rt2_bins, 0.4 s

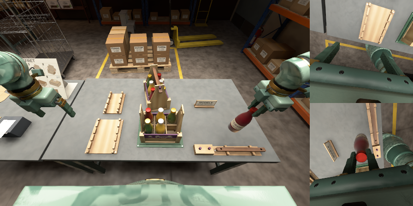R 390 -417 284, 0 -1 -100, -100 1 0, 27. L 358 381 310, 0 0 -100, 0 -100 0, 110. Base. Head 0 52. Camera 107 0 693, 62 0 -78, 0 -100 0

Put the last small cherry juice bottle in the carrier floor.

0 100 199 132 128 128 128 215 128 128 128 128 128 128 0 128 128 128 128 128
